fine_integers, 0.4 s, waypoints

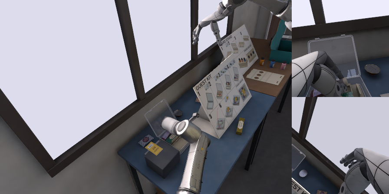R 576 -382 420, 0 0 -100, 100 0 0, 104, tips 9 -10 133, 25 112 135, 7 113 135, -11 113 131. L 639 -122 51, 21 -48 -85, -98 -6 -21, 4, tips 16 -36 134, 18 -64 135, 7 -49 68, -11 -47 60. Base. Camera 234 458 780, 56 -58 -59, -78 -60 -15
57609,-38214,41962,-22180,-22198,11,10370,876,-995,13308,2491,11223,13492,654,11267,13535,-1140,11307,13135,63938,-12224,5124,20164,-20012,7547,380,1624,-3620,13361,1764,-6380,13539,729,-4860,6801,-1094,-4688,6013,0,0,0

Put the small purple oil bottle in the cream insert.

57606,-38188,41982,-22192,-22212,9,10370,877,-993,13308,2491,11221,13493,655,11266,13535,-1140,11305,13136,63861,-12220,4847,20162,-20007,7558,536,1623,-3516,13364,1761,-6491,13546,725,-4816,6798,-1091,-4627,6010,-1,1,0
